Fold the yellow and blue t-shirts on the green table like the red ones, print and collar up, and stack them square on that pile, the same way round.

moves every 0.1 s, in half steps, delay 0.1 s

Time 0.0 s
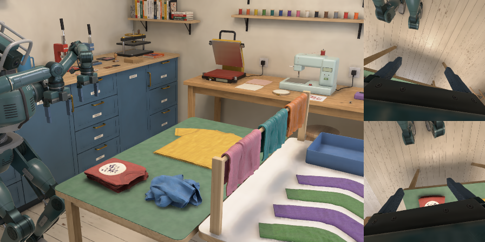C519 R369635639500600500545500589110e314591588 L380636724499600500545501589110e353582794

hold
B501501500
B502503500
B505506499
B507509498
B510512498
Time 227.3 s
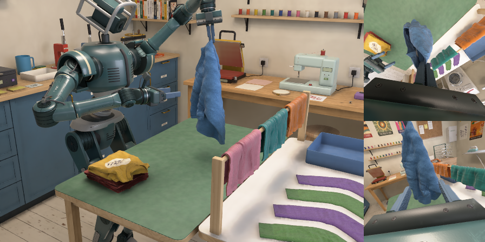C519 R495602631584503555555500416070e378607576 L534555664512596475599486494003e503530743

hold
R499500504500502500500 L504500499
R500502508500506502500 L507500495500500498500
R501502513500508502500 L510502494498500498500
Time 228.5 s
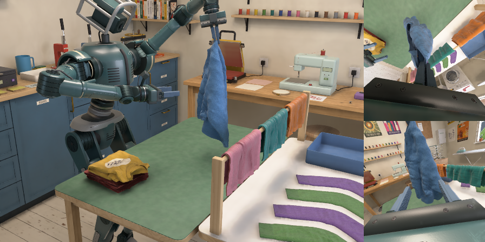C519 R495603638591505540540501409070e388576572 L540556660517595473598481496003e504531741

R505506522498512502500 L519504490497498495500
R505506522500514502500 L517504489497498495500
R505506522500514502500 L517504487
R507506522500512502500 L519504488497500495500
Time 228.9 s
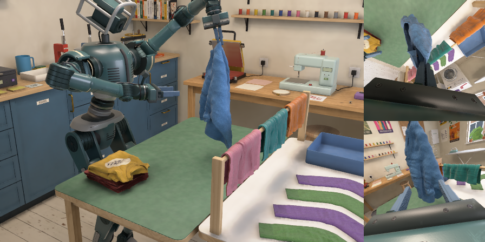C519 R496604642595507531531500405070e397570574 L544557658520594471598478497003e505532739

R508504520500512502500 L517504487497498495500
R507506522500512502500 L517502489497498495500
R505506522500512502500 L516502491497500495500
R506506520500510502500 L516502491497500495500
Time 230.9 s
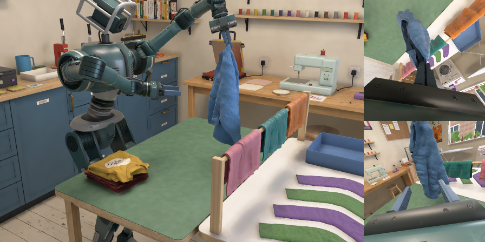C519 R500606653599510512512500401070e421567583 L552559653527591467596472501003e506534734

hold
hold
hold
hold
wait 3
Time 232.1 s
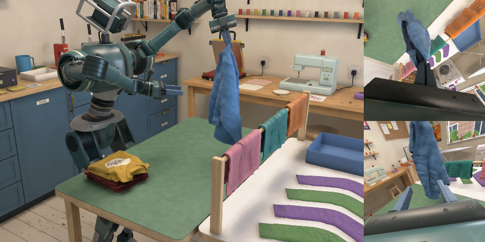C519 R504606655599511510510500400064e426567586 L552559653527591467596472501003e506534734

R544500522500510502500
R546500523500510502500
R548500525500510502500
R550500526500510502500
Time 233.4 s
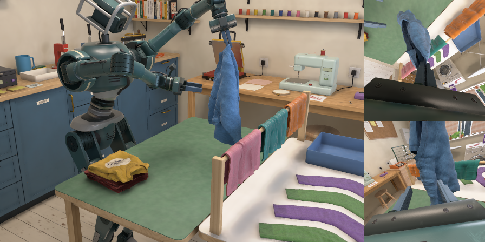C519 R525606666599514495495500400064e445567604 L552559653527591467596472501003e506534734

hold
R496500499 L500500500500496500500
R495502497 L500500500500492500500
R493502496 L500498500500488500500
R491502496 L500498500500486500500e490490498
R489500495 L500500500500484500500
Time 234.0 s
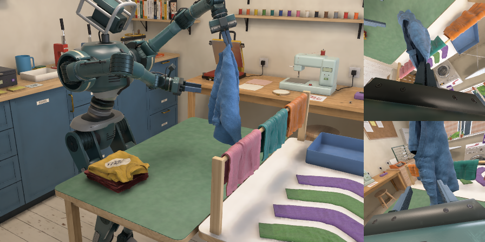C519 R524607665599514495495500400064e444567603 L552559653529591469596472507003e505533734

R489500495 L498498500500484500500
R491502494 L498500500500482500500
R492502492 L500500500500480500500
R490502491 L500500500500478500500
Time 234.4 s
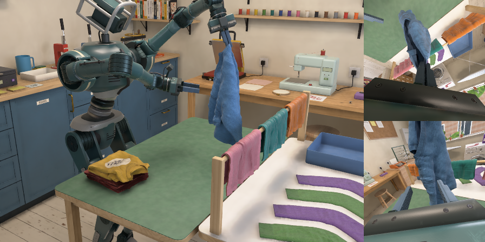C519 R522607664599514495495500400064e443567602 L552559653532591473594472519003e504532732

R490500491 L500498500500478500500
R490500491 L500498500500478500500
R490502490 L500500500498476500500
R492502490 L500500500498476500500e485490486
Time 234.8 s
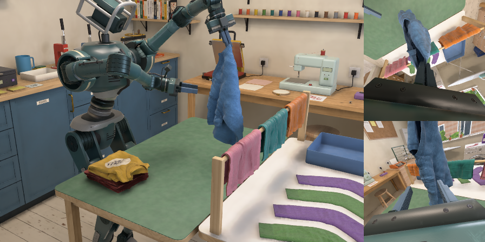C519 R519607662599514495495501400064e442567600 L552559653536591479590472534003e502531730

R492502490 L498500500500476500500
R492500488 L498498500500476500500
R494502488 L500500500500476500500
R496502489 L502500500500476500500
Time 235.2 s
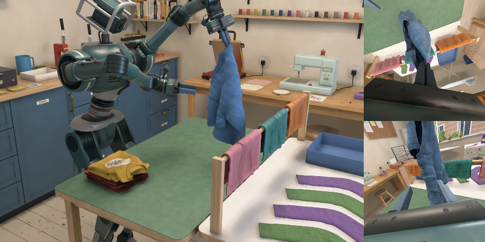C519 R518607659599514495495500400064e440567598 L552559653540591485582472549003e499529726

R496502489 L500500500500476500500
R497500487 L500500500500476500500
R497500487 L498500500500478500500
R498502489 L500500500500478500500
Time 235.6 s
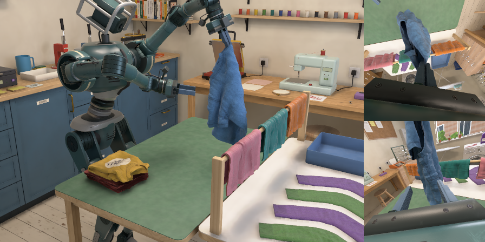C519 R517608657599514495495500400064e438567596 L552559653541591492573472563003e498530722

R500502490 L500500500500480500500
R501502488 L500500500500480500500e500510482
R501500488 L500500500500482500500
R502500490 L500500500500484500500
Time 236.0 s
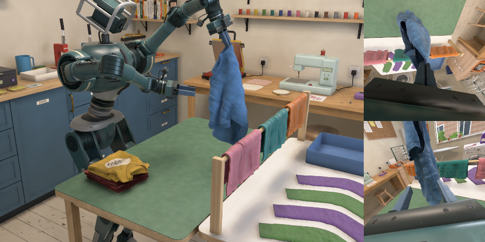C519 R517608654599514495495500400064e436568594 L552559653542591498563472573003e498531718

R502500490 L500500500500486500500
R502500490 L500498500500486500500
R502500492 L500500500500488500500
hold
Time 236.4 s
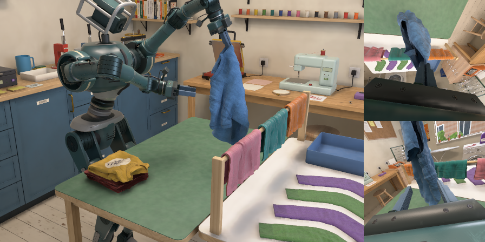C519 R518608652599514495495500400064e435567593 L552559653542591504554472579003e497532715

hold
R500500500
hold
hold
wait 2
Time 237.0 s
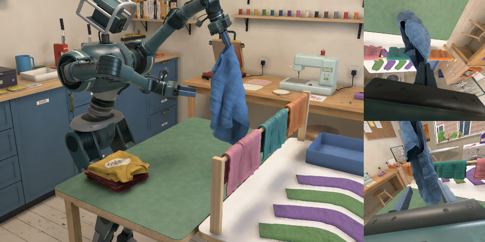C519 R518608652599514495495500400064e435567593 L552559653542591504554472580003e497532715

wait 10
R507500495500500500504
R517500489e500494502
R526500483
R531500482
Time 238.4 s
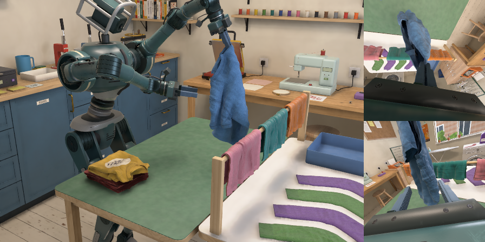C519 R522608650599514495495500400068e435567593 L552559653542591504554472580003e497532715

R534500479
R535500479
R537500484
R538502488
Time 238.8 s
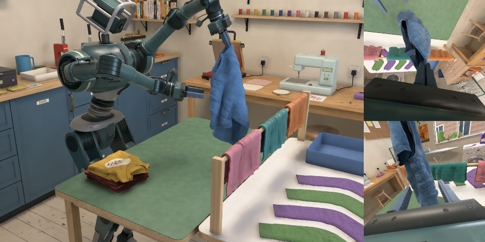C519 R528608646599514495495500400068e435568593 L552559653542591504554472580003e497532715

R536504494
R535504498
R531504501
R526504504
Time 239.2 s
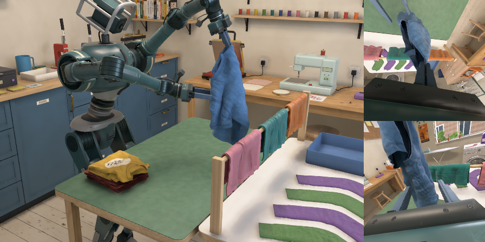C519 R536609646599514495495500400068e438569595 L552559653542591504554472580003e497532715

R514502501
hold
R500500500
hold
R502500500500500500460
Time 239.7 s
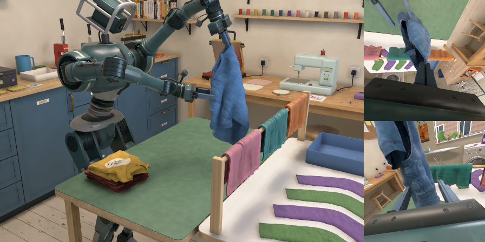C519 R538609646599514495495500400068e439570596 L552559653542591504554472580003e497532715

R504502499500500500460
R508504500500500500460
R510506500500500500460
R510506500500500500460
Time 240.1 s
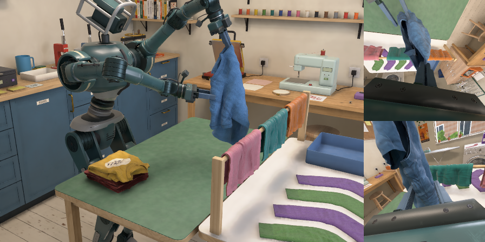C519 R539610646599514495495500400040e440570597 L552559653542591504554472580003e497532715

R506502499500500500460
hold
hold
R498500500
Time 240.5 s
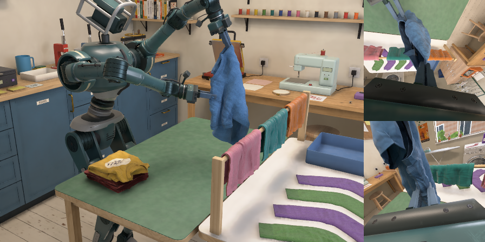C519 R540611646599514495495500400004e440571597 L552559653542591504554472580003e497532715

hold
hold
hold
hold
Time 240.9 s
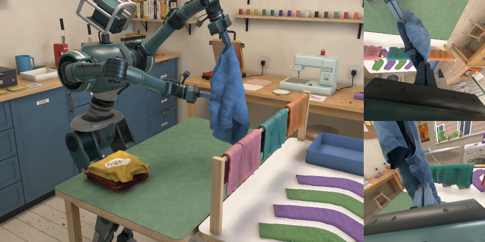C519 R540611646599514495495500400002e440571597 L552559653542591504554472580003e497532715

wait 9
R495498493500494500500 L500500500500504498500
R491498486500488500500e476492478 L498500500500510498500
R486498480500482502500 L498500500502512498500
R484496480498480502500 L498500502502514500500
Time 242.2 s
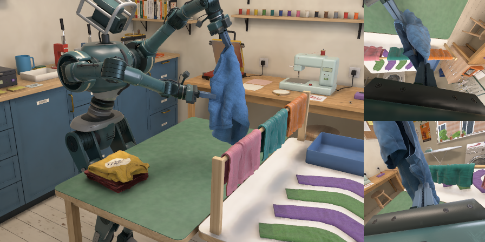C519 R539610644599514501501500400002e436570593 L552559653543590502557471577003e497531717

R483496478500478502500 L498502500500516498500
R483494476500476502500 L498502500500518498500
R481492473500472502500 L498502502502520498500
R482490471500472502500 L500504502502522498500
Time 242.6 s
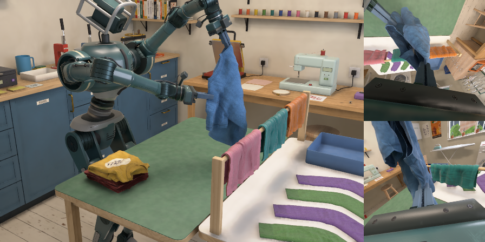C519 R535609639597516517517500401002e426571585 L552560653544590498566470569003e498531721

R480490469500472502500 L500504500502522498500
R480488471500470502500 L498504500502522498500
R477486466497470503500 L496502501500524498500e504494526
R477484466497472503500 L496502501500526498500
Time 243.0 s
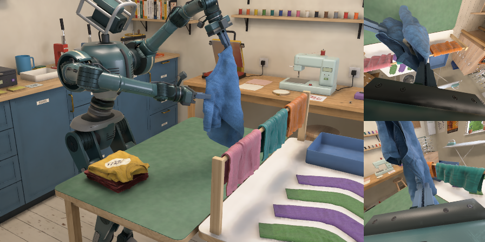C519 R531607632591518537537500407002e415578578 L551561653544590492576468557003e500530726

R476480468500472502500 L498502502502528498500
R479478466500472502500 L498504500502528498500
R477476464495474505500 L498506500502528498500
R476474468488480508500 L498504502503526497500
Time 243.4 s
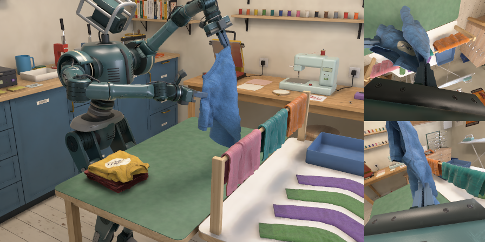C519 R527603625582520553555500416002e408586576 L551561653542589484585467540003e502531731

R480472473479488512500 L498504502503528497500
R482470471470494516500 L498504502502528498500e507502522
R482468471467498517500 L498504502502528498500
R482466471467500517500 L498502502501528496500
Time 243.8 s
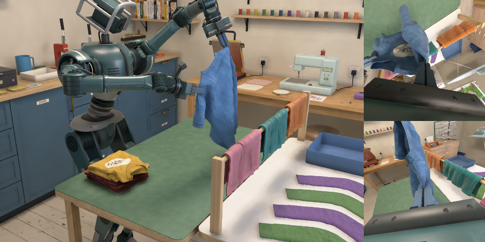C519 R522597618575537555561491422002e406572576 L550562653540589478591465522003e504531735

R483464474467500517500 L498504500501528496500
R487464475465498517500 L498504502502528498500
R489464475466498515500 L498504502502528498500
R489464477468498515500 L498504502502526498500
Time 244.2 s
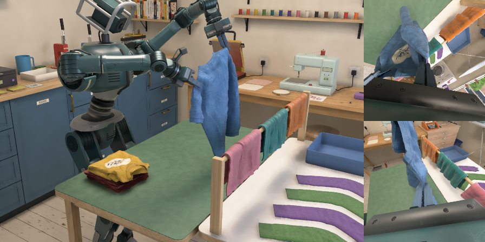C519 R519589612569557544564480426002e406558580 L550563653536588471593463503003e507534739

R488460479470500516500 L498504500502526498500
R490460481470500516500 L498504500502526498500
R491462484470500514500 L498504502502524498500
R495462487470500514500 L498504502502524498500e504504509
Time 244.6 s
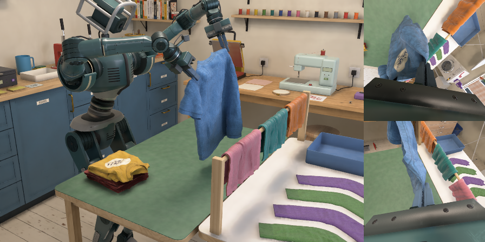C519 R517580607561574527567470432002e408548585 L549564653530589465591462482003e509536741

R496464489473500512500 L498504502500522498500
R496466489475498513500 L498502502501522496500
R496468491477498511500 L498502500502520498500
R498468491477500511500 L500502500502518498500
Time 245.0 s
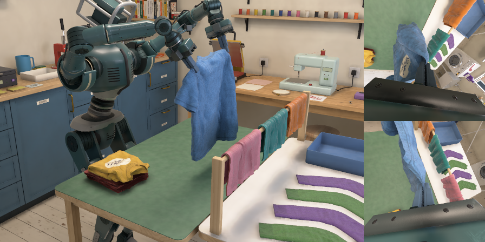C519 R516574605554583515570465438002e412540592 L549565654527588462587461469003e510538743

R500470492479500510500 L498504500500518498500
R499472496482500508500 L498504502500516498500
R499476496484500509500 L498502502502514498500
R499480496486498507500 L498500500502512498500
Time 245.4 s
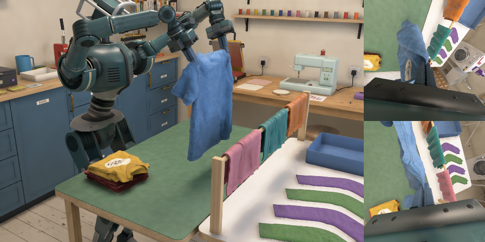C519 R516567604549587502573461444002e416535597 L549565654523589459582460459003e511539743

R500488498491498504500 L500500500500508500500
hold
hold
hold
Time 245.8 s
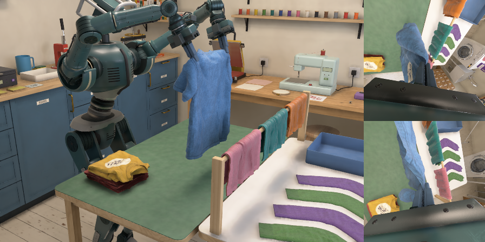C519 R516565604546589498574460446002e417534599 L548565654521589458580460455003e511540743

hold
hold
hold
hold
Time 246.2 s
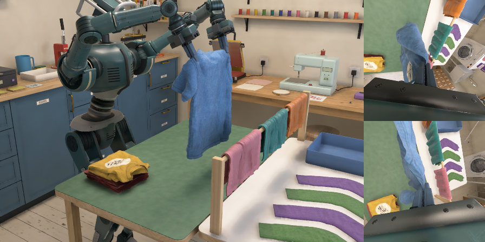C519 R516565604546589498574460446002e417534599 L548565654521589459580460455003e511540743

hold
hold
hold
hold
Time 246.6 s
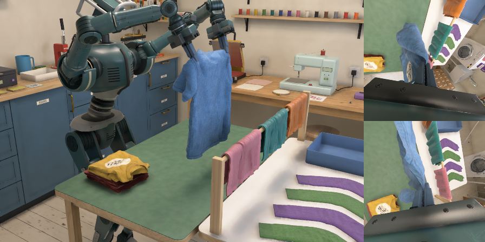C519 R516565604546589498574460446002e417534599 L548565654521589459580460455003e511540743

hold
hold
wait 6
R493500505500504500500 L500502498502506498500
R484502509500506500500 L502502498502512498500
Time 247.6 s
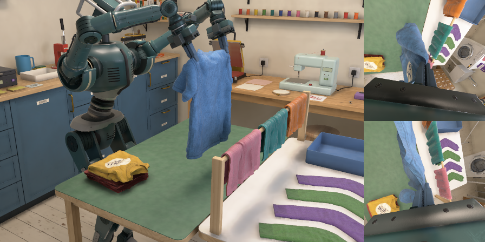C519 R515565604546589498574460445002e417534599 L549565654520589459579460454003e512540743

R477502511498508500500e477484503 L503502497502516498500
R477502511498510502500 L503502497501516496500
R474502515500512502500 L499502494501518496500
R472504516500512502500 L501502494503520497500
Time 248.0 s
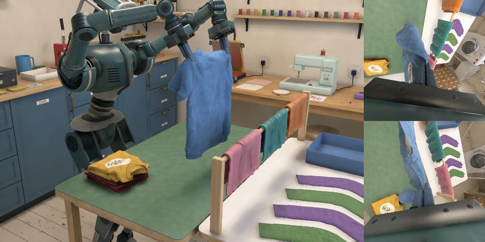C519 R511566606546589494570460441002e412531600 L549566653517589457572459444003e512542742

R469504518498514502500 L500506492503524497500e503504488
R469506520498514502500 L500506492503524497500e500504490
R468504522500514502500 L499504494503524497500e503506488
R468506522500516502500 L498506491503526497500
